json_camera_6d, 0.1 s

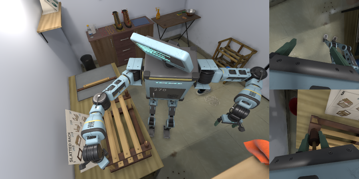R -177 424 738, 9 63 77, -72 -49 49, 29. L 671 267 930, 9 63 77, -99 -6 16, 110. Base. Camera 1084, -9 -63 -77
{"right": {"position": [-0.177, 0.424, 0.738], "rotation": [-0.686, 0.600, -0.410, -0.721, -0.489, 0.490], "gripper": 0.029}, "left": {"position": [0.671, 0.267, 0.930], "rotation": [-0.145, 0.775, -0.615, -0.985, -0.057, 0.160], "gripper": 0.110}, "base": [0.000, 0.000, 0.000]}

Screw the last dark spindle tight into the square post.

{"right": {"position": [-0.177, 0.424, 0.738], "rotation": [-0.948, 0.293, -0.127, -0.306, -0.717, 0.626], "gripper": 0.025}, "left": {"position": [0.671, 0.267, 0.930], "rotation": [-0.145, 0.775, -0.616, -0.985, -0.057, 0.160], "gripper": 0.110}, "base": [0.000, 0.000, 0.000]}
